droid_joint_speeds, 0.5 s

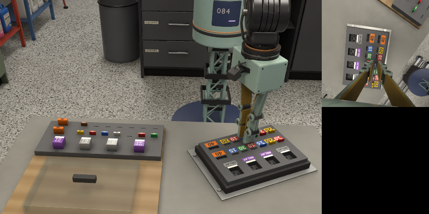R joints 1 61 83 0 36 -115, 935 -11 63, 0 0 -100, -91 -41 0, 16. Torso joints 285. Base. Camera 1729 -198 659, -84 -5 -55, -6 100 0

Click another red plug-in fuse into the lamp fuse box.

[0.10, -0.07, 0.00, 0.02, 0.09, -0.08, 0.91, 0.000, 0.000, 0.000, 0.000]
